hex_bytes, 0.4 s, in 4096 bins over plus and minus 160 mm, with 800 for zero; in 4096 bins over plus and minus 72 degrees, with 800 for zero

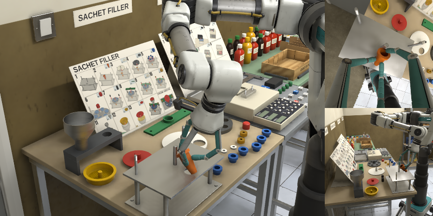R 73 636 967, -22 94 26, 73 -2 68, 34, tips 0 -17 197, 44 5 200, 1 9 189. Base. Camera 776, 0 44 90, 100 1 0

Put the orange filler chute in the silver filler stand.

8277FE788800800800E1480080080080080080080F7FB7FC800800800
